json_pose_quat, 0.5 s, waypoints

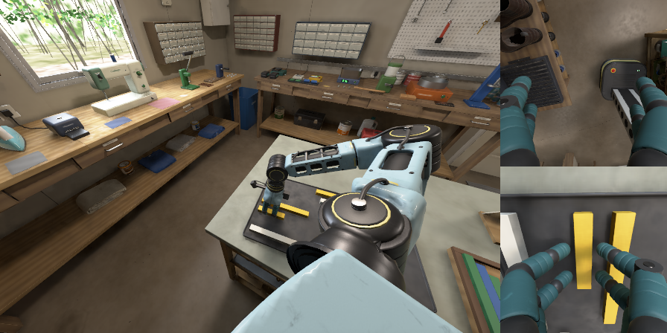R 303 -401 43, 0 0 -100, 35 -94 0, 28, tips 19 -22 131, 19 22 132, -19 22 131, -19 -22 131. L 393 411 303, 0 0 -100, 0 -100 0, 112, tips 19 66 131, 19 -66 131, -19 -66 131, -19 66 131. Base. Head -47 42. Camera 109 -61 614, 50 -55 -67, -73 -68 0
{"right": {"position": [0.303, -0.401, 0.043], "rotation": [0.001, -0.984, -0.176, 0.002], "gripper": 0.028, "thumb": [0.019, -0.022, 0.131], "index": [0.019, 0.022, 0.132], "middle": [-0.019, 0.022, 0.131], "ring": [-0.019, -0.022, 0.131]}, "left": {"position": [0.393, 0.411, 0.303], "rotation": [0.000, 1.000, 0.000, -0.001], "gripper": 0.112, "thumb": [0.019, 0.066, 0.131], "index": [0.019, -0.066, 0.131], "middle": [-0.019, -0.066, 0.131], "ring": [-0.019, 0.066, 0.131]}, "base": [0.000, 0.000, 0.000], "head": [-0.825, 0.733]}

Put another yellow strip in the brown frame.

{"right": {"position": [0.304, -0.400, 0.027], "rotation": [0.001, -0.983, -0.181, 0.002], "middle": [-0.019, 0.021, 0.131], "ring": [-0.019, -0.021, 0.131]}, "left": {"rotation": [0.000, 1.000, 0.000, 0.000]}}
